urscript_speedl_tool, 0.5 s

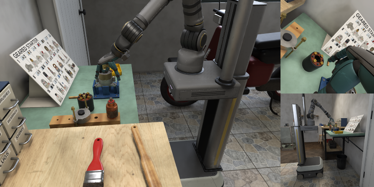R -137 380 734, -1 100 1, -99 -1 16, 59, tips 12 -10 103, 13 86 105, 5 36 62. Base. Camera 1379, 0 53 85, 100 0 0

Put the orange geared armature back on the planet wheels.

speedl(in_tool([0.159, -0.060, 0.005, 0.02, 0.01, -0.26]), a=5)
rq_move(68)
set_thumb([0.000, 0.000, 0.000])
set_index([0.000, 0.000, 0.000])
set_middle([0.000, 0.000, 0.000])
set_base([0.000, 0.000, 0.000])
